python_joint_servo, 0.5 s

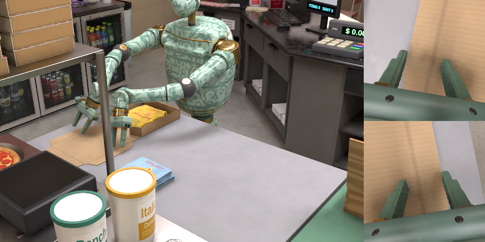R joints 98 -2 -126 38 101 -65 61, 730 -122 878, 50 -24 -83, 6 -95 31, 52. L joints 79 5 -71 47 61 -97 72, 707 142 879, 44 31 -84, 8 -95 -31, 52. Torso joints 291. Base. Camera 1730 1556 1810, -64 -64 -43, -70 71 -1
right.servo_j([1.715, -0.037, -2.196, 0.666, 1.766, -1.142, 1.071])
right.gripper.move(0.052)
left.servo_j([1.386, 0.080, -1.231, 0.823, 1.071, -1.693, 1.257])
left.gripper.move(0.052)
torso.move(0.291)
base.move(0.000, 0.000, 0.000)

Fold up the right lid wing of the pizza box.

right.servo_j([1.737, 0.047, -2.118, 0.761, 1.733, -1.120, 1.081])
left.servo_j([1.386, 0.118, -1.194, 0.886, 1.114, -1.730, 1.288])
